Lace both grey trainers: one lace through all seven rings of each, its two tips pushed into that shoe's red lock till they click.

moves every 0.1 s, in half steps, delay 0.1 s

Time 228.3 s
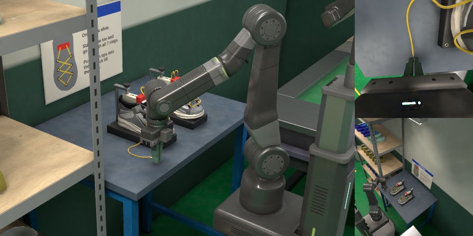C525 R490708612500600501557499582004e563594612

R516504491
hold
hold
R500500500
R500500500500500500510
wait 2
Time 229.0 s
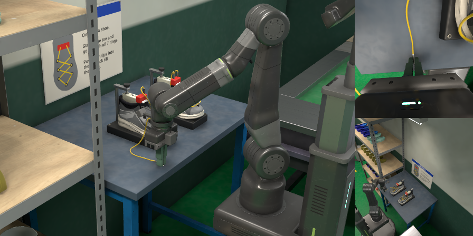C525 R492709610500600500557500582004e565594612

hold
hold
hold
R500500503
R488500511
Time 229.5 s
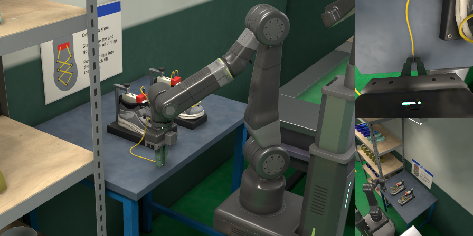C525 R492709610500600500557500582014e565594612

R476500517
R474502519
R479504515
R487502509
R495502506
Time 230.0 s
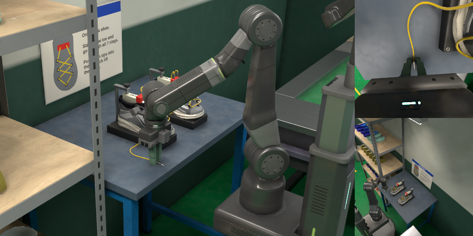C525 R487709613500600500557500582014e560594612

hold
hold
R500502503500500500500
R500502503500500500486
hold
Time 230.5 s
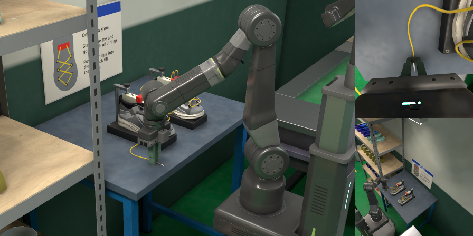C525 R487709614500600500557500582014e560594612

R500502500
hold
hold
hold
R501498502501496502500
R501482502505484504500
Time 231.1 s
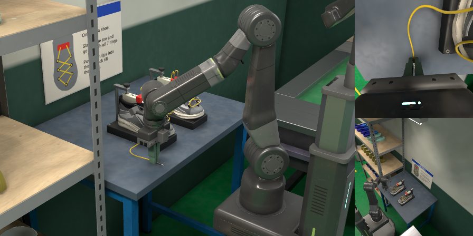C525 R486709614500600500557500582004e560594612

R498460504510468507500
R494438509516450513500
R489428515522434514500
R481430526530426511500
R472440537534422510500
